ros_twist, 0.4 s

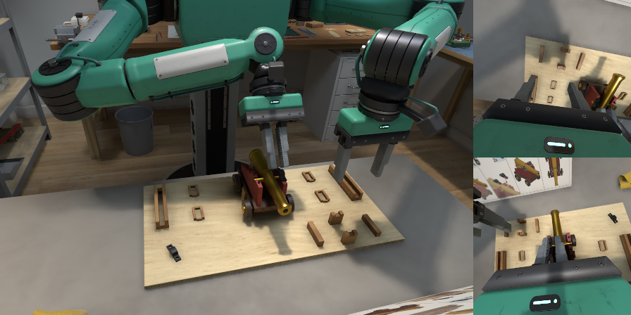R 626 -63 128, 63 -3 -78, -4 -100 0, 13. L 686 70 125, 0 0 -100, -6 -100 0, 68. Base. Camera 1054 -293 462, -78 27 -57, 30 95 5

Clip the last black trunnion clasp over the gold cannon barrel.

right_twist: {linear: {x: 0.041, y: -0.182, z: 0.021}, angular: {x: 0.00, y: 0.00, z: 0.26}}
right_gripper: {position: 0.026}
left_twist: {linear: {x: 0.000, y: 0.000, z: 0.000}, angular: {x: 0.00, y: 0.00, z: 0.00}}
left_gripper: {position: 0.068}
cmd_vel: {linear: {x: 0.000, y: 0.000}, angular: {z: 0.000}}
